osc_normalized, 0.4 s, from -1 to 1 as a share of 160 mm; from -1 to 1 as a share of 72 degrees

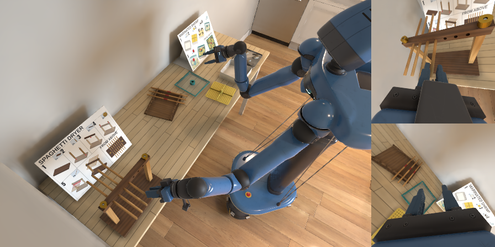R 611 -269 318, 81 -8 -57, 40 -63 66, 44. L 660 604 282, 81 9 -58, -27 -82 -50, 19. Base. Camera 468 904 1234, 12 -58 -81, -97 -25 4

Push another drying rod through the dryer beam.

[0.000, 0.000, 0.000, 0.000, 0.000, 0.000, 0.07, -0.003, -0.476, -0.005, -0.096, 0.034, 0.010, 0.60, 0.000, 0.000, 0.000]
